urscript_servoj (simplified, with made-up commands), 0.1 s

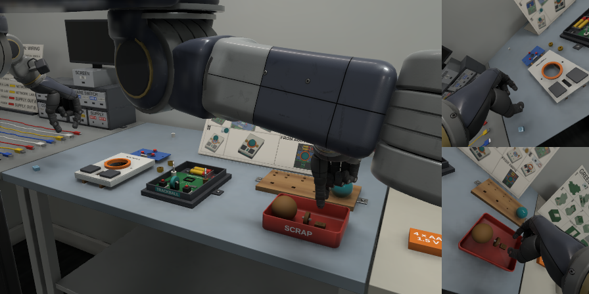R joints 103 85 -104 125 59 -49 32, 372 -344 73, 0 0 -100, 100 0 0, 13, tips 15 27 124, 15 67 126, 6 44 74, -10 40 66, -21 39 60. L joints 106 62 -77 130 69 -80 8, 350 333 130, 1 0 -100, -99 13 -1, 18, tips 15 -24 124, 16 -70 125, 6 -44 74, -10 -40 66, -21 -39 59. Torso joints 519. Base. Camera -270 -466 382, 83 45 -32, 48 -88 0
right: servoj([1.7971, 1.4872, -1.8108, 2.1897, 1.0277, -0.8507, 0.5670])
right: rq_move(221)
right: set_thumb([0.015, 0.027, 0.124])
right: set_index([0.015, 0.067, 0.126])
right: set_middle([0.006, 0.044, 0.074])
right: set_ring([-0.010, 0.040, 0.066])
right: set_little([-0.021, 0.039, 0.060])
left: servoj([1.8542, 1.0779, -1.3389, 2.2678, 1.2054, -1.3944, 0.1450])
left: rq_move(206)
left: set_thumb([0.015, -0.024, 0.124])
left: set_index([0.016, -0.070, 0.125])
left: set_middle([0.006, -0.044, 0.074])
left: set_ring([-0.010, -0.040, 0.066])
left: set_little([-0.021, -0.039, 0.059])
set_torso([0.519])
set_base([0.000, 0.000, 0.0000])

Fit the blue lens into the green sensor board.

right: servoj([1.7953, 1.5179, -1.7725, 2.1979, 1.0773, -0.8632, 0.5624])
right: rq_move(222)
right: set_thumb([0.015, 0.028, 0.124])
right: set_index([0.015, 0.066, 0.126])
right: set_middle([0.006, 0.043, 0.074])
right: set_little([-0.021, 0.039, 0.059])
left: servoj([1.8547, 0.9123, -1.2548, 2.2426, 1.1625, -1.5319, -0.0013])
left: rq_move(210)
left: set_thumb([0.015, -0.025, 0.123])
left: set_index([0.016, -0.066, 0.125])
left: set_ring([-0.011, -0.040, 0.066])
left: set_little([-0.021, -0.040, 0.060])
set_base([0.000, 0.000, 0.0001])
